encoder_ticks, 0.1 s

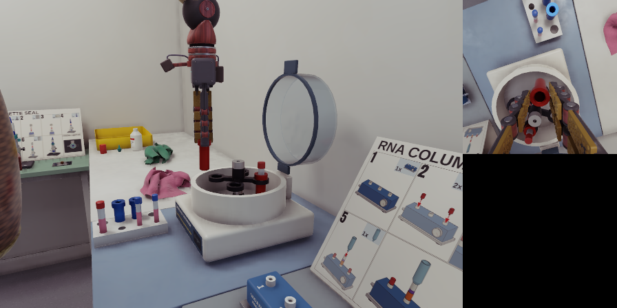R joints 15 20 48 81 0 32 16, 569 -141 1065, -1 0 -100, 51 86 0, 32. Torso joints 485. Base. Camera 150 -755 1204, 61 75 -24, 77 -63 -1
2216,2271,2592,2965,2051,2413,2225,32,485,0,0,2048

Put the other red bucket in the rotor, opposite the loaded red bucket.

2227,2301,2576,2929,2059,2428,2208,28,485,0,0,2048
